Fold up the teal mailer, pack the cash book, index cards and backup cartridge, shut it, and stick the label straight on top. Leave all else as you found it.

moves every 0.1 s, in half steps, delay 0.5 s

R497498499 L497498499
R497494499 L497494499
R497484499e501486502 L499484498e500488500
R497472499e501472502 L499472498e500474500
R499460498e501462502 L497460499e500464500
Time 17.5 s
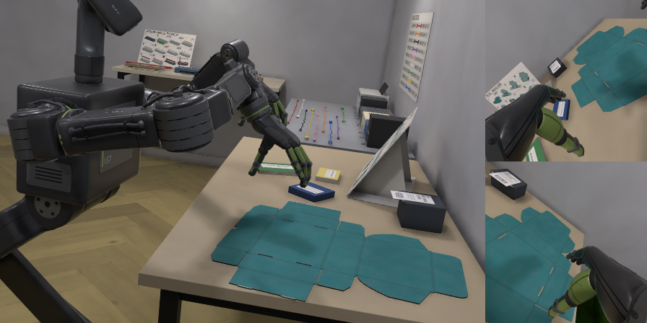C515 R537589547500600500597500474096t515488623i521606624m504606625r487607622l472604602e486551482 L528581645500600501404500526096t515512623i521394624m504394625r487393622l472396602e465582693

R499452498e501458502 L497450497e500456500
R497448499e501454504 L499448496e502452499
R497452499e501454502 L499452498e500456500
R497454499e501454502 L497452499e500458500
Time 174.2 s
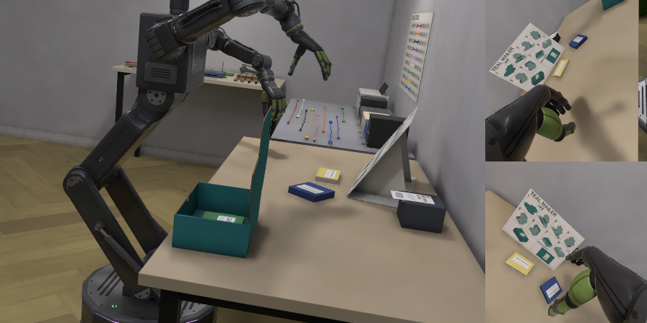C515 R567548703503600499597497476096t515490623i521602625m504604625r487604622l472603603e507494637 L544600794499600500442500581025t515473624i521433626m503433626r487433622l472430609e478535865

R545594526501500497500e532558544
R545594526
R545592526501502497500
R545592526
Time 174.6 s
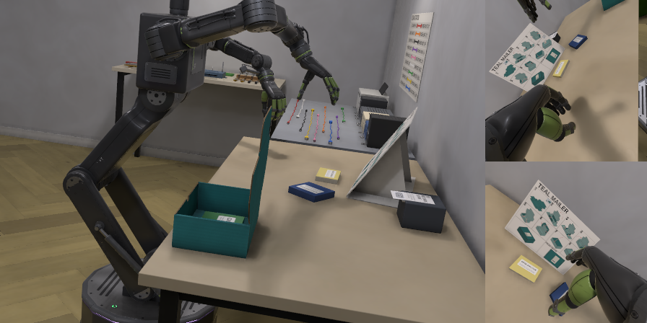C515 R578568711502600499597498475096t515490623i521602625m504604625r487604622l472603603e518504647 L544600794500600500442500581025t515473624i521433626m503433626r487433622l472430609e478535865

R545594526e516570558
R542588523e513564561
R526552512
hold
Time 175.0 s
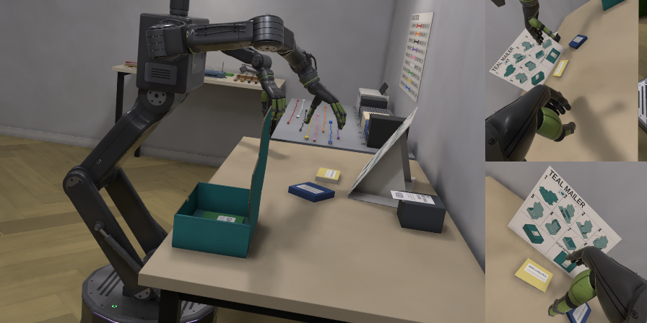C515 R588589718502600499597498475096t515490623i521602625m504604625r487604622l472603603e526517658 L544600794500600500442500581025t515473624i521433626m503433626r487433622l472430609e478536865

R500496494
hold
R501506496t500499500i500503499m500501500r500502500l500501499
R505540496499500498500e497550503
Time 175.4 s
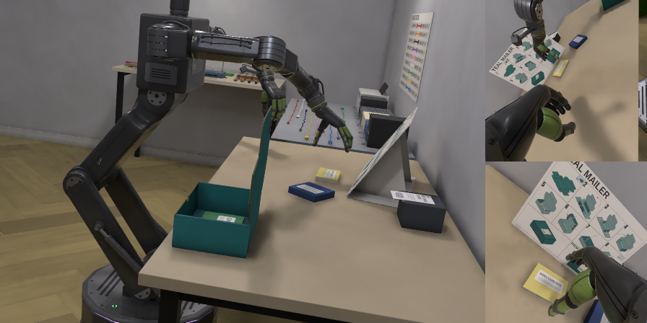C515 R598609724502600499597498475096t515490623i521602625m504604625r487604622l472603603e530532671 L544600794499600500442500581025t515473624i521433626m503433626r487433622l472430609e478536865

R509574495r500501500e492590507
R508582493m500501500l500499501e484594508
R505570496501500497500e483580512
R500560500l500499501e481564513
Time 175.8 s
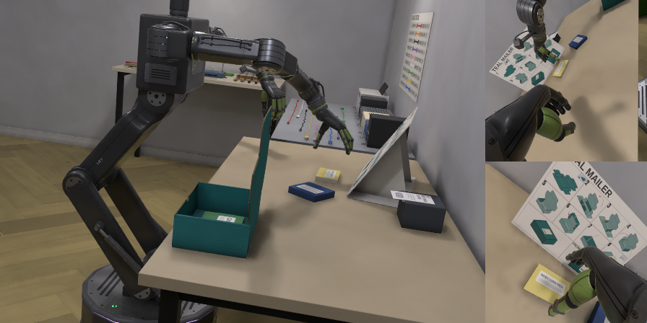C515 R598610724503600499597497474096t515490623i521602625m504604625r487605622l472603603e530534672 L544599794500600500442500581025t515473624i521433626m503433626r487433622l472430609e478536865

R497552499l500501500e484552516
R497530497e491530512
R497508499
hold
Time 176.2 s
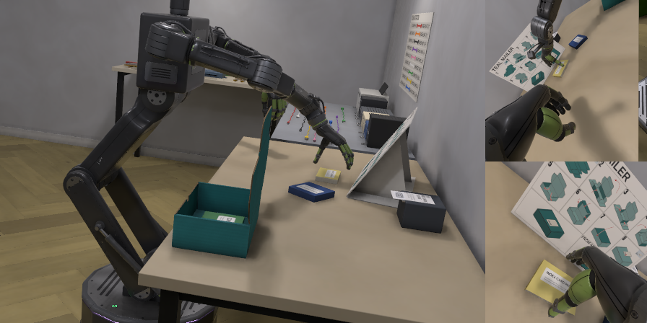C515 R600625723503600499597497474096t515489623i521605625m504605625r487606622l472604603e528548673 L544600794500600500442500581025t515473624i521433626m503433626r487433622l472430609e478535865

hold
Rt500511501i500488501m500488500r500489500l500490505
R497500499
Ri500488500m500488500r500489500l500490505
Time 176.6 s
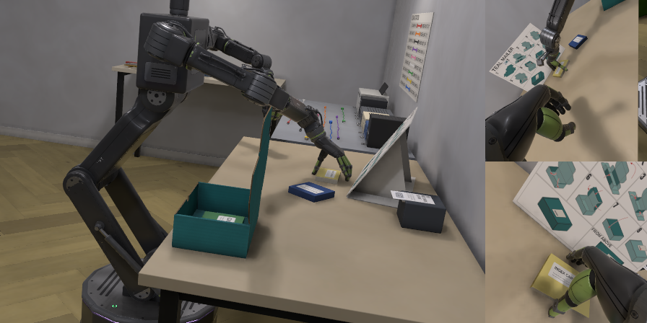C515 R600634723504600499597496474096t515488623i521605625m504606625r487606622l472602603e525559676 L544600794500600500442500581025t515473624i521433626m503433626r487433622l472430609e478536865

Rt501516501i500491499m500488500r500489500l500488502
R499500496t501515501i500489500m500488500r500489500l500489501
Rt500511501i500489500m500488500r500489500l500495500
R501500496t500506501i500498500m500501500r500494500l500501500
R499498496t500517501i500495500m500500499r500499500
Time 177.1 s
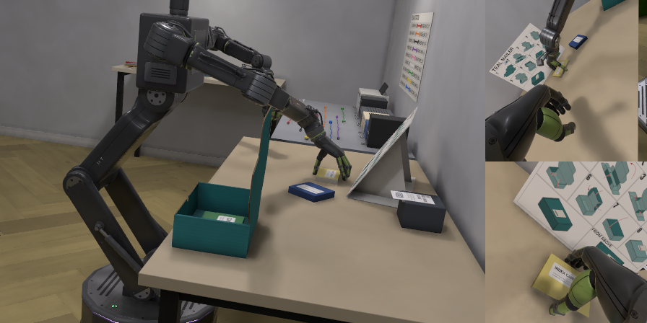C515 R600633723504600499597496474087t514493623i521593626m504596625r487596622l472593608e525559676 L544600794500600500442500581025t515473624i521433626m503433626r487433622l472430609e478536865

Rt501528500i500491499m500499499r500499500
Rt501531499i500488499m500495499
Ri500486499m500494500l500499500
Rm500493499
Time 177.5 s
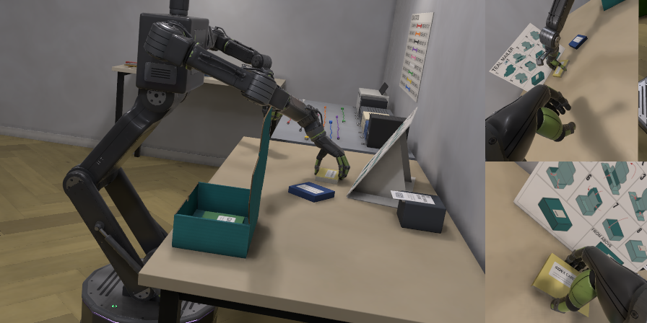C515 R600633723503600499597497474072t515498624i521585626m504585626r487585622l472583609e525559676 L544600794500600500442500581025t515473624i521433626m503433626r487433622l472430609e478536865

hold
hold
R498462501e500494487
R497428499e504480475
R494412494499498498500
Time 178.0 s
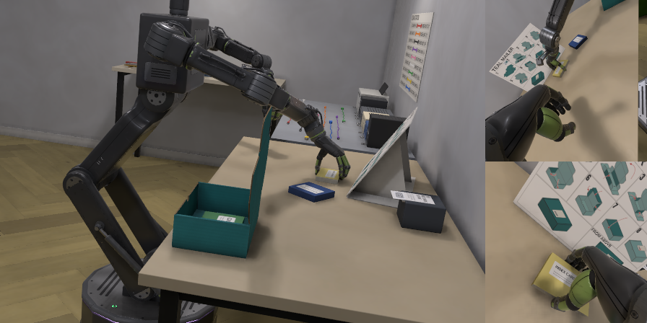C515 R600633723503600499597497474071t515501624i521586625m504586625r487586622l472584609e525559676 L544600794500600500442500581025t515473624i521433626m503433626r487433622l472430609e478536865

R484412491
R476416485t499528498r501497499
R467422480
R462424475e501458455
R461424473
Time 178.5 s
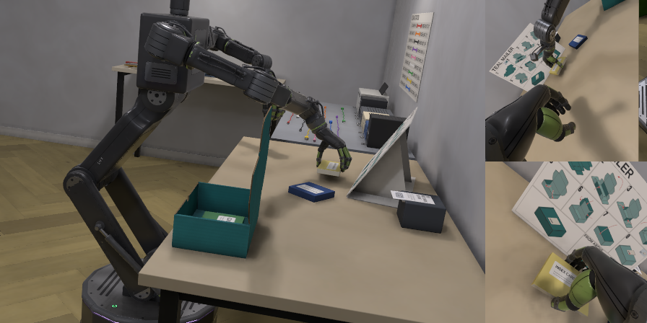C515 R600623723504600499597496474071t515501624i521586625m504587625r487586622l472583609e526557673 L544600794499600500442500581025t515473624i521433626m503433626r487433622l472430609e478535865

R461426473499498503500
R461426473
R461426473
R462424475e490458465
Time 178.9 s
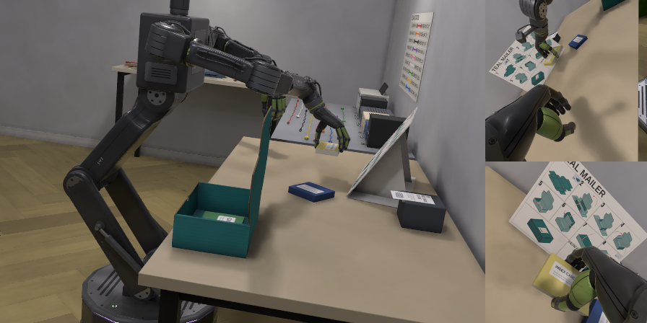C515 R595606720505600499597495475071t515501624i521586625m504587625r488587621l472583609e527549663 L544600794499600500442500581025t515473624i521433626m503433626r487433622l472430609e478535865

R462424475e491454467
R462424475e487454469
R461426473e486452471
R461424473t501527499i499485499m501493500r500496500e484450472
